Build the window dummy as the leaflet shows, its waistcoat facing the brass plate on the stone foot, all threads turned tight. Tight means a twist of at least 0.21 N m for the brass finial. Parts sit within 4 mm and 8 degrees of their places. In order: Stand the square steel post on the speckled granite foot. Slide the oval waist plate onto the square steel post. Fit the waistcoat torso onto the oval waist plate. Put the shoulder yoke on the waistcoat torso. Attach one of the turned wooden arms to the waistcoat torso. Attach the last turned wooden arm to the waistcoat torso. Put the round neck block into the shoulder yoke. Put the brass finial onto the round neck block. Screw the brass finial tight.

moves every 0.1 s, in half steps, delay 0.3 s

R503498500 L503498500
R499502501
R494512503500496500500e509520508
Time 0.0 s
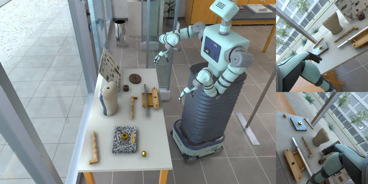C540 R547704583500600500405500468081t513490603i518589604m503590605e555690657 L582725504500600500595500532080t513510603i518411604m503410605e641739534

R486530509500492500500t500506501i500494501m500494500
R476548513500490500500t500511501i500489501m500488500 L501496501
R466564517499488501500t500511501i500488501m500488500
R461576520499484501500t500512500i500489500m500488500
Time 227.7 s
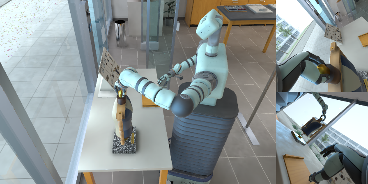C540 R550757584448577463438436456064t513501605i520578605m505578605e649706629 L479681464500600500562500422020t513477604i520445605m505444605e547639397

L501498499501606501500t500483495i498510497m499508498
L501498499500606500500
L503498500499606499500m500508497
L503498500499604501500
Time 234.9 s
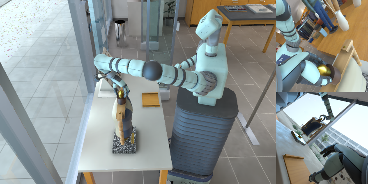C540 R550757584448577463438436456064t513501605i520578605m505578605e649706629 L479681464500600500402500522036t513485605i521436606m506436606e520628439

L504498499501396501500
L503496500501396501500
L501496501501396501500
L503496503501396501500
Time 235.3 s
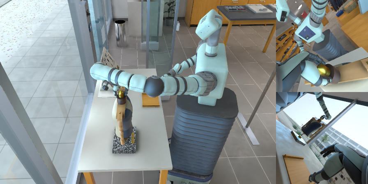C540 R550757584448577463438436456064t513501605i520578605m505578605e649706629 L479682464500600499415500447036t513485605i521436606m506436606e522639423

L503496503500396503500
L503496503500396503500
L501498501500396503500
L501498501500396503500
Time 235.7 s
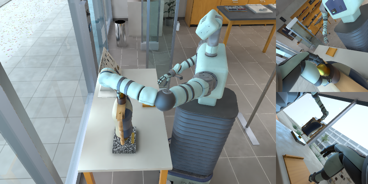C540 R550756584448577463438436456064t513501605i520578605m505578605e649706629 L479682464501600499478499402036t513485605i521436606m506436606e533642407

L503494503503420503500
L503494503503462503500
L501496501501490501500
hold
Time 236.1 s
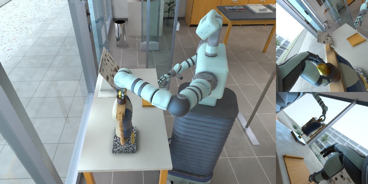C540 R550756584448577463438436456064t513501605i520578605m505578605e649706629 L479682463501600499554498416036t513485605i521436606m506436606e545640398

Lt500493500i499507500m499506500
hold
Lt500493500i500507500m500506500
Lt500494499i500507499m500506499
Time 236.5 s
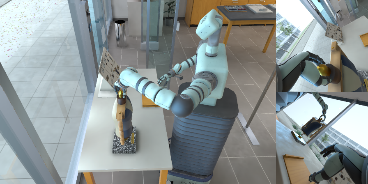C540 R550757584448577463437436456064t513501605i520578605m505578605e649706629 L479681464500600500568500427036t513485605i521436606m506436606e547639397

Lt500495500i500507500m500506500
Lt500500499i500502500m500506500
Lt500497499i500503499m500501499
Lt501489497i499505498m500503498
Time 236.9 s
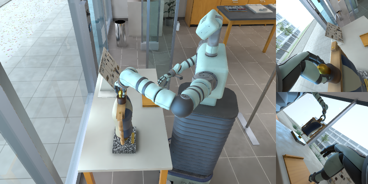C540 R550757584448577463438436456064t513501605i520578605m505578605e649706629 L479681464500600500568500426022t513478605i520444606m505444606e547639397

Lt501482495i499508497m500505497
hold
L504496499500524500500i499509498m500506498
L504496499500566500500t502484496
L503496500500594500500i498509497m499507497
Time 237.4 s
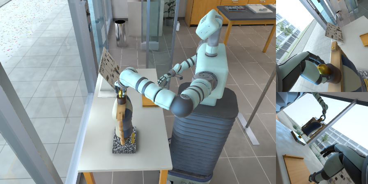C540 R550757584448577463437436456064t513501605i520578605m505578605e649706629 L479682464500600500568500426020t513478604i520445605m506446605e547639397

L501496499500602500500t502483495i498510497
L501498499500604500500m499508497
L503496500500606500500
L503496500499606501500i498511497e436496569
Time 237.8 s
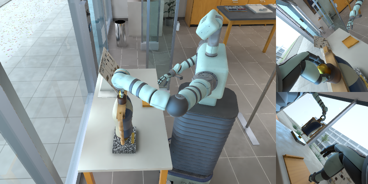C540 R550757584448577463437436456064t513501605i520578605m505578605e649706629 L479682464500600500523500403019t513477604i521445606m505446605e543641399

L503496500499606501500
L504496499499604501500
L503498500499604501500
L501498499497604500500
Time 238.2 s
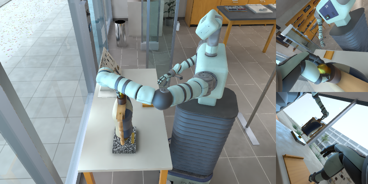C540 R550756584448577463437436456064t513501605i520578605m505578605e649706629 L479682464500600500446500416019t514477604i520444606m505446605e529643411

L501496499497604500500t500483495m500506498
L501496499499606501500
L503496497497606503500
L503496494497606503500
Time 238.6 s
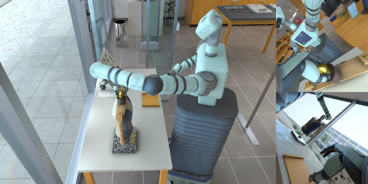C540 R550757584448577463437436456064t513501605i520578605m505578605e649706629 L479682464500600501402501478019t514477604i520444606m505447605e520637428

L501496493499606501500
L501496496499604501500
L501496496499604501500
L501496496499604501500
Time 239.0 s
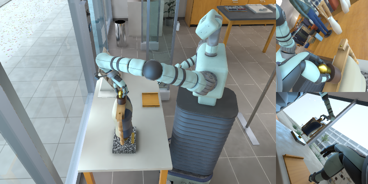C540 R550757584448577463438436456064t513501605i520578605m505578605e649706629 L479682464500600501416499555019t514477604i520444606m505446605e520626440

L500496497499604501500t499483494
L501496499500604500500
L501496499500602500500
L501496499501602501500
